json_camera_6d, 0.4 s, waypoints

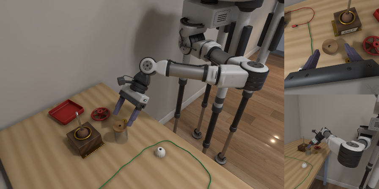R -76 90 749, -46 88 13, -68 -45 59, 76. Base. Camera 1502, -2 -78 -62
{"arm": {"position": [-0.076, 0.090, 0.749], "rotation": [-0.573, -0.180, -0.800, -0.677, -0.446, 0.585], "gripper": 0.076}, "base": [0.000, 0.000, 0.000]}

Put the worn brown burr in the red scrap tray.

{"arm": {"position": [-0.136, 0.072, 0.734], "rotation": [-0.606, -0.219, -0.765, -0.617, -0.478, 0.626], "gripper": 0.058}, "base": [0.000, 0.000, 0.000]}
